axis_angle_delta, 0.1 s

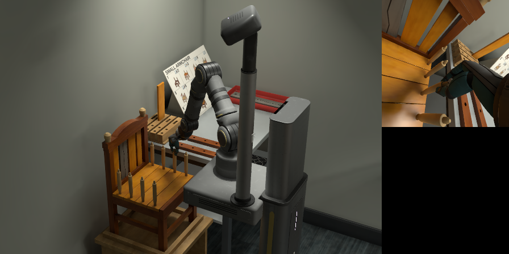R 445 -199 352, 0 1 -100, 88 -47 0, 5, tips 14 26 104, 13 50 105, 6 38 53. Base. Camera -818 1865 1782, 44 -77 -47, -87 -50 0

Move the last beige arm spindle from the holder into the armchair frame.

position: 0.0 0.0 0.0; gripper: 0.0; thumb: 0.0 0.3 -0.1; index: 0.0 -0.3 -0.1; middle: 0.0 0.0 0.0
base: 0.0 0.0 0.0
